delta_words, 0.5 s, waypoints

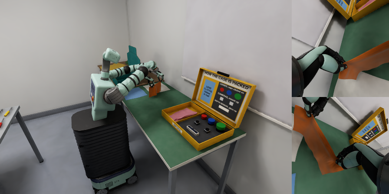R 25 620 1428, 0 100 -1, 95 0 -33, 0, tips 14 39 102, 18 51 104, 3 48 104. L 137 619 1567, 1 100 1, -94 1 34, 0, tips 15 -32 104, 18 -46 105, 4 -38 105. Base. Camera 1556, -2 46 89, 100 4 0

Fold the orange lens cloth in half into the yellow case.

R left 6 up 1 away 4 cw 1t500504498i499496499m500500500 L left 1 away 1 cw 1t498493497i499503498m500504498 B500500500
